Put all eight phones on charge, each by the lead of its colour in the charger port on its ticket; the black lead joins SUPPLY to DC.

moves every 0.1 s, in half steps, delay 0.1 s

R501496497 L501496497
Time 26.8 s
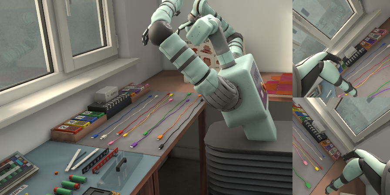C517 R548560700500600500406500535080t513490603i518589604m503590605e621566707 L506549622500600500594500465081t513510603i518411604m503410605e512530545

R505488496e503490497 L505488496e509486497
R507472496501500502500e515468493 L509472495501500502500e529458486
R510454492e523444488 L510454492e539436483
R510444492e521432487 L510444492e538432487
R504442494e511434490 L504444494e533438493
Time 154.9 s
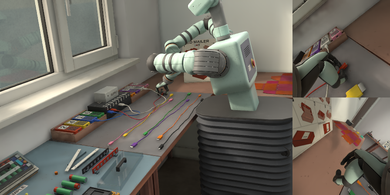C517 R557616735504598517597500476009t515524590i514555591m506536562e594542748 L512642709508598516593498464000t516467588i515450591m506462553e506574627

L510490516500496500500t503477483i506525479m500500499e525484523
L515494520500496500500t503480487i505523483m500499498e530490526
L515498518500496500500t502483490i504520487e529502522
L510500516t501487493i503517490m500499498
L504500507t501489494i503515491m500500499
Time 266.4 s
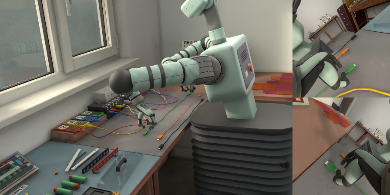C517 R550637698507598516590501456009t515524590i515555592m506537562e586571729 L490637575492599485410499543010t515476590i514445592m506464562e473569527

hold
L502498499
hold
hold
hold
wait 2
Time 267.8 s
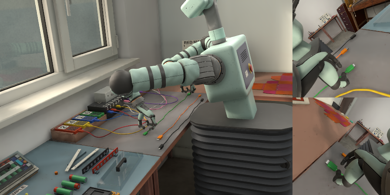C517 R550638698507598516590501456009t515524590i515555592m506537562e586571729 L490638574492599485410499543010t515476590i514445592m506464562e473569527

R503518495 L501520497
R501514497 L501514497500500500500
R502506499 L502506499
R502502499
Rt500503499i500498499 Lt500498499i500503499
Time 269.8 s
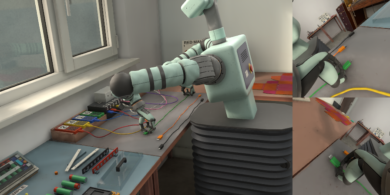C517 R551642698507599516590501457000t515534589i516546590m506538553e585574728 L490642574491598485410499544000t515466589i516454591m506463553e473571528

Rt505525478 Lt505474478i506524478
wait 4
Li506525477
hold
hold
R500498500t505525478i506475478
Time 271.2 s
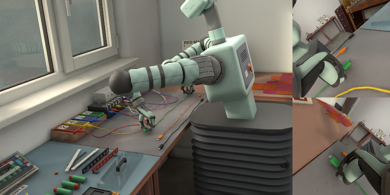C517 R550638697505599516592502462000t515535590i516546591m506538552e585572728 L490638575490598485413499549000t515465590i516454591m506462553e473570528

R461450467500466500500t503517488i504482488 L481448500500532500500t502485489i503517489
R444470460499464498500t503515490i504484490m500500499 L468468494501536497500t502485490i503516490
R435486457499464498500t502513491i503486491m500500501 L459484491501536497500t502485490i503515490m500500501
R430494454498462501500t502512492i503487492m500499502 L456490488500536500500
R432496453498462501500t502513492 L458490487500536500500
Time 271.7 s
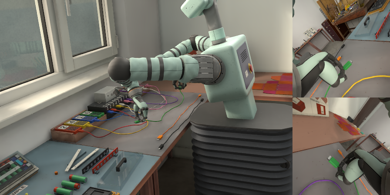C517 R536628687500599517600501494000t514534591i516546592m506538551e568567724 L482628575487599490433499574000t515466591i516455592m506462551e473558532

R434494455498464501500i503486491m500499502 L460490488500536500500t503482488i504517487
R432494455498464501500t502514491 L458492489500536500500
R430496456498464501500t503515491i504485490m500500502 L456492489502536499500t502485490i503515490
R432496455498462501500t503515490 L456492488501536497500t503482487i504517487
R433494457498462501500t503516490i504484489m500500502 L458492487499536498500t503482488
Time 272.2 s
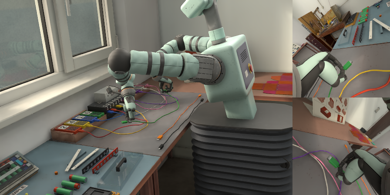C517 R516628675496599514596500529000t514534591i515546593m506537554e545563710 L469626572486599496462499593000t515466591i516455592m506462552e474550533

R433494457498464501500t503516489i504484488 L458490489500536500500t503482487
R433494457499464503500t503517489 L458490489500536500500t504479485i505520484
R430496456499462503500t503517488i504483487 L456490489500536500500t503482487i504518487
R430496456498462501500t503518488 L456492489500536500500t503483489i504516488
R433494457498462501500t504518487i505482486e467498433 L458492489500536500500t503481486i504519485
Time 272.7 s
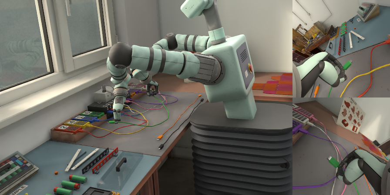C517 R496627663492599511579500561000t514534591i516546593m506537555e530558691 L456625568487599500496500600000t515466591i516455592m506462552e476545532

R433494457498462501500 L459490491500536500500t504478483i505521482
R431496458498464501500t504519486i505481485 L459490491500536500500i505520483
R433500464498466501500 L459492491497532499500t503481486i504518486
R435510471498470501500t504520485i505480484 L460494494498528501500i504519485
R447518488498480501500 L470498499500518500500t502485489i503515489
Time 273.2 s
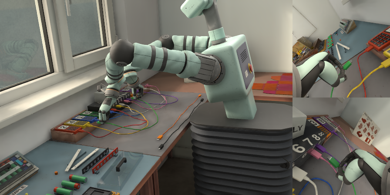C517 R476627651491599506554500584000t514534591i516545593m506537555e522557671 L444623566489599503529500596000t515466591i516455592m506462552e477542528

R465524503t504521484i505480483 L482500504500508500500t502485490
R482520508499498503500 L493500504
R494510506t505522483i506479482m500500499 L499498504501500502500
R499502504i506478481
Rt504520485i505481484m500500498
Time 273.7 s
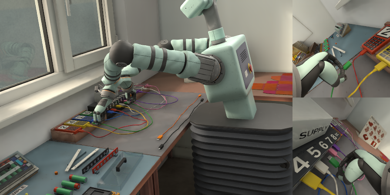C517 R468632651490599505549500587000t514534591i515546593m506537555e520563664 L440624566490599504535500594000t515466591i516455592m506462552e477542528

Rt504516489i504484488m500500498
Rt503515490i503485489
Rm500501499
hold
hold
R505498503
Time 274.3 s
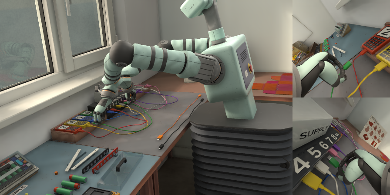C517 R468632651490599505549500587000t514534591i516546593m506538553e520563664 L440624566489599504535500594000t515466591i516455592m506462552e477542528

L503496503
R503496503
hold
hold
L504496499
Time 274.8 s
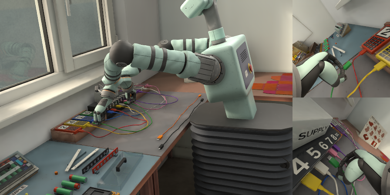C517 R468633652490599505549500587000t514534591i516546593m506538553e520563664 L440624567489599504535500594000t515466591i516455592m506462552e477542528

hold
hold
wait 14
R497496503497492497500
R491494505496486495500
R493494504499490496500
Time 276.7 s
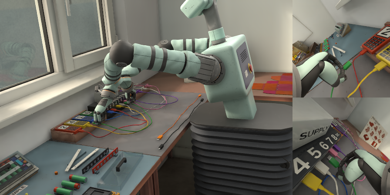C517 R468632652491600504547501588000t514534591i516546593m506538553e520563664 L440624566489599504535500594000t515466591i516455592m506462552e477542528

R495496504499496498500
R495496504
R497496503
R499496504
Rt503517489i503484488
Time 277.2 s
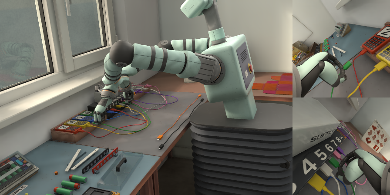C517 R465632653493600503543501590000t514534591i516546593m506538553e520563663 L440624566489599504535500594000t515466591i516455592m506462552e477542528

R501498502t504519486i504481485
Rt505522484i505479482
Rt506524481i506477479
Rt506526478i506475476
Rt507528475i507474473
hold
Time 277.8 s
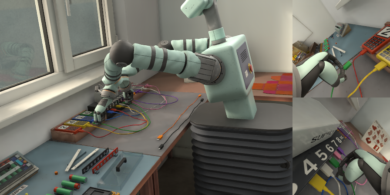C517 R465632653493600503542501591000t514535591i515546593m506538553e520563662 L440624566489599504535500594000t515466591i516455592m506462552e477542528

Rt507527474
Rt507527474i507473472
hold
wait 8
R497496505
R492496507
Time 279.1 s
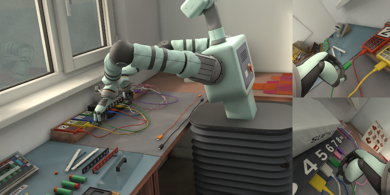C517 R465632653493600503542501591000t514536591i516546593m506538553e520563662 L440624566489599504535500594000t515466591i516455592m506462552e477542528

R490496508
R491496510
R491498510
R489498510
hold
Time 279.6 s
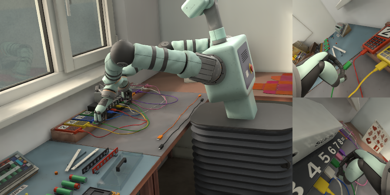C517 R463632653493600502543501590000t513536591i515547593m506538553e520564660 L441624566489599504534500594000t515466591i516455592m506462552e477543528

hold
hold
R491498511
hold
hold
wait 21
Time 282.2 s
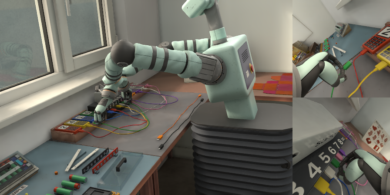C517 R463632653493600503543501590000t512536591i515547593m506538553e520565660 L441624566489599504535500594000t515466591i516455592m506462552e477543528

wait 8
Ri508472472
R498498507t507524479i507475476m500499501
R506498504t504511492i503487489m500499504
R508498504t502494499i500503497m499500506
R507498502t502488501i499508499m499499509
Rt502487501i499510499 L504494501
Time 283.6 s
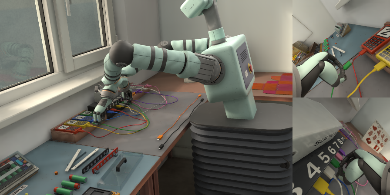C517 R464632653493600503543501590000t514533590i516547591m505537557e520564661 L440624567490599504535500594000t515466591i516455592m506462552e477543528

R508490499t501491501i499508501m500499503
R514472497t500496500m500500501
R524458496t499500500i500500501 L503496503
R544458504500510500500i500499500 L506496511
R564468514500524500500t500501500e513474551 L509498520500502500500
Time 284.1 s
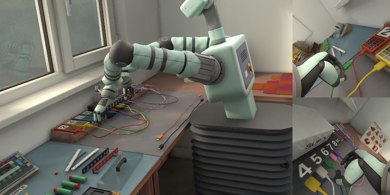C517 R467626653492600503543501590010t514523591i515556592m505536562e521559664 L440624567489599504534500594000t515466591i516455592m506462552e477542528

R575484521501532502500e516488560 L510498528
R581496527501534502500e517500564 L510498530498502501500
R582500529500536500500 L510498530
R581502527500538500500 L510498530500502500500
R581502527502538499500 L510498530500504500500
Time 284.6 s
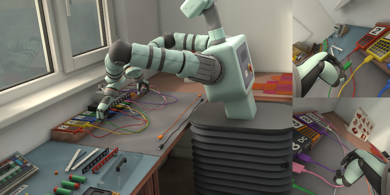C517 R488623659491599506568502573009t515524591i515555592m505536562e526554682 L442625575489599503536501593000t515466591i516455592m506462552e476543534

R582502529502536499500 L511498532
R582502529502536499500 L511498532
R581502527502536499500 L510498530498502501500
R579502528502538499500 L510500530498504501500
R579502528502538499500 L510498530
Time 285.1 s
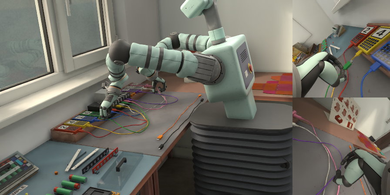C517 R509624667493599510589502546009t515524591i515555591m505536562e536558699 L445625583489599503538502592000t515466591i516455592m506462552e474544542

R581502527502536499500 L510498530501502502500
R581502527502536499500e559536556 L510498530
R579502528502538499500 L510498530500502500500
R579502528502538499500 L510498530500504500500
R579502528501536497500 L510498530
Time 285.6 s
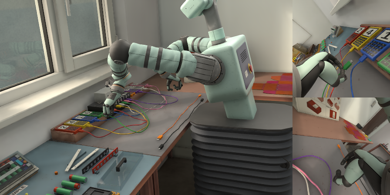C517 R531625675496599514599502513009t515524591i515555591m505536562e552566715 L447625592489599503540502591000t515466591i516455592m506462552e474545550

R579502528501536497500 L510500528500502500500
R579500526504536499500 L510500528500502500500
R579500526504536499500 L510500528500502500500
R579504526501536497500 L508500529500502500500
R574510526501534497500 L506502530498504501500
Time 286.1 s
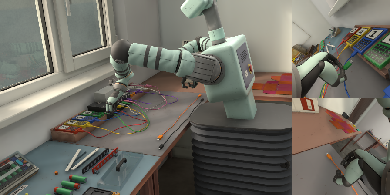C517 R553626683502599516598502478009t515524591i515555591m505536562e576570727 L449626601489599503542502591000t515466591i516455592m506462552e474546557

R561524519502526499500 L499510528
R542536513502518499500 L489520523
R521540506501510497500 L484522514t503483489i504516488
R506536500 L484520508t503481486i504519485
R501522497 L488512502
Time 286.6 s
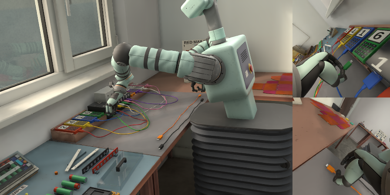C517 R565635687506598517592501461009t515524591i515555591m505536562e593571729 L447631607489599501544503590000t514466591i516455592m506462552e475550565

R501510497 L496504499t503485489i504515489
Lt503485490
L501496497
hold
hold
hold
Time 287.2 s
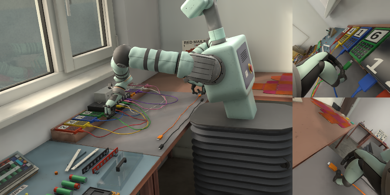C517 R565638687506598517592501461009t515524591i515555591m505536562e593573729 L446632608489599502544503590000t514466591i516455592m506462552e474552566

hold
R501498496
R500498494 L501498496
R499496496
hold
hold
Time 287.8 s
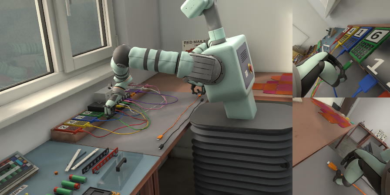C517 R564638687506598517592501461009t515524591i515555591m505536562e592574729 L445632607489599502544503590000t514466591i516455592m506462552e474552566

L501496497
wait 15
L499498498
L495498497
L491498499
L492498501
L494496500
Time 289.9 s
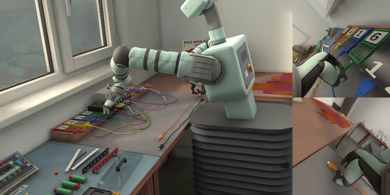C517 R564638687506598517592501461009t515524591i515555591m505536562e592574729 L444633608489599502544503590000t514466591i516455592m506462552e474552566

L494496500
L494498500
Lt503483488i504516488
Lt504480486i505519485
Lt504478483i505521482
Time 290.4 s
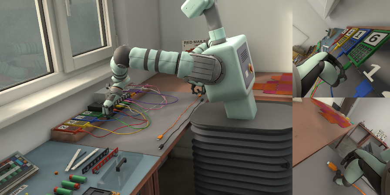C517 R565638687506598517592501461009t515524591i515555591m505536562e592574729 L443632608489599502544503590000t514466591i516455592m506462552e474553567

Lt505476480i506523479
L498496501t506474477i507524476
Lt506472474i507526473
hold
L497498499t507472474
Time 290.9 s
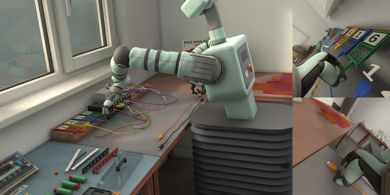C517 R565638687506598517592501461009t515524591i515555591m505536562e592574729 L443632608489599502544503590000t514465591i516454592m506462552e474553567

hold
hold
hold
hold
hold
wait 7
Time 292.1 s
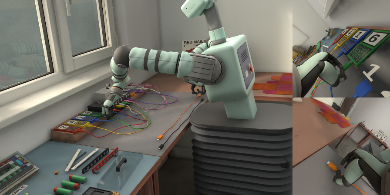C517 R565638687506598517592501461009t515524591i515555591m505536562e592574729 L443632608489599502544503590000t514465591i516454593m506462552e474553567

L492496501
L487494504
L483494506
R499498498500502500500 L481496506
hold
R498498501500500500500 Lt509473473i508527472
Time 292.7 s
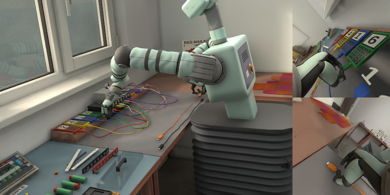C517 R565638686506598517592501460009t515524591i515555591m505536562e592574729 L441632608489599502543503590000t512464591i515454593m506462552e475553568

hold
hold
L491498503
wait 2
L496498501t508475477i507526475m500500501
L502498499t505487489i503515488m500501504
R499498498 L504498499t503504499i500498497m500501506
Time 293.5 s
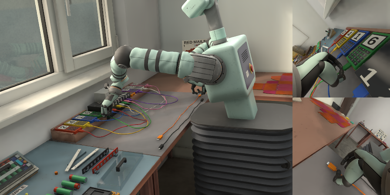C517 R565638687506598517592501460009t515524591i515555591m505536562e592574729 L441632609489599502543503590000t512464591i515454593m506462552e475553568

Lt502512500i499491499m500502507
L501494497t502513500i498490499m499501506
L503490497t501512500i498490500m499500505
L513472494t500504500i499496500
L521454489500498500500i500500501
